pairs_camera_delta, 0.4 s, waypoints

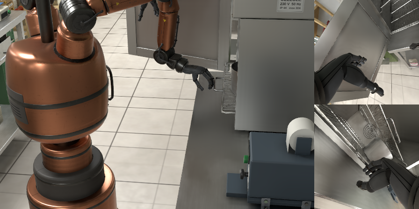R 198 -72 1974, 42 88 22, 81 -25 -53, 29, tips 13 18 104, 18 60 105, 4 60 105, -10 61 102. L -34 -374 2084, 2 89 46, -80 29 -52, 81, tips 13 10 103, 18 -89 104, 3 -89 105, -11 -90 102. Camera 822, -2 -89 -46

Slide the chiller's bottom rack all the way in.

R: position x=+63 y=+4 z=-9 rotation rx=-0.4 ry=-0.1 rz=-0.2 grip=+1 thumb thumb_x=+0 thumb_y=+0 thumb_z=+0 index index_x=+0 index_y=+0 index_z=+0 middle middle_x=+0 middle_y=+1 middle_z=+0 ring ring_x=+0 ring_y=+0 ring_z=+0 | L: position x=+0 y=+0 z=+0
